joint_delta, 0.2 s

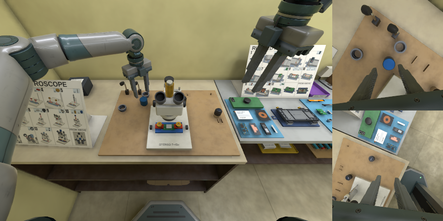R joints 144 48 -124 118 -56 84 133, 475 -274 310, 0 1 -100, -97 -25 0, 39. L joints 97 26 -98 86 96 -86 -79, 671 130 108, -1 1 -100, 67 -74 -1, 60. Torso joints 617. Base. Head 0 48. Camera 135 -2 560, 67 0 -74, 0 -100 0

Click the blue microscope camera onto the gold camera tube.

R485572518510462551449500 L484495496491488517522500 B500500500 E499500
